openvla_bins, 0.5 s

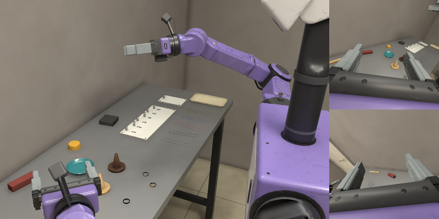R -110 -182 1056, -98 15 -15, -17 -16 97, 94. L -211 135 713, -38 -34 86, 92 -14 36, 94. Camera 683, 3 -90 -43

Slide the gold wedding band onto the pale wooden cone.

146 201 119 142 158 65 241 128 128 128 128 128 128 255
